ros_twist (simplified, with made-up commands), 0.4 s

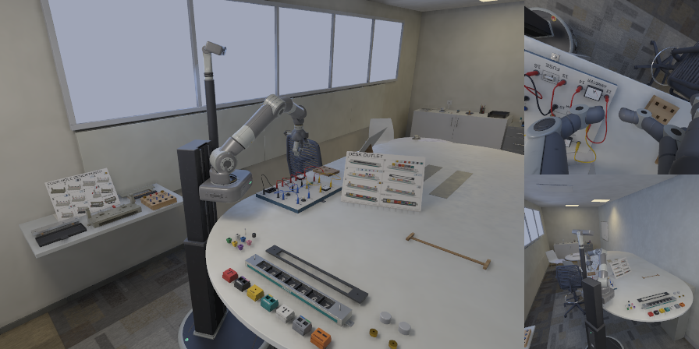R 338 614 184, 1 8 -100, 16 98 8, 21, tips 0 -23 158, 30 124 156, 0 21 160, -30 124 157. Base. Camera 686 -1408 798, -27 90 -35, 96 28 -2

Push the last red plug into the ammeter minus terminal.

twist: {linear: {x: -0.041, y: -0.089, z: 0.182}, angular: {x: -0.06, y: 0.01, z: 0.00}}
gripper: {position: 0.020}
thumb: {thumb_x: 0.000, thumb_y: 0.000, thumb_z: 0.000}
index: {index_x: 0.000, index_y: 0.000, index_z: 0.000}
middle: {middle_x: 0.000, middle_y: -0.003, middle_z: -0.001}
ring: {ring_x: 0.000, ring_y: 0.000, ring_z: 0.000}
cmd_vel: {linear: {x: 0.000, y: 0.000}, angular: {z: 0.000}}
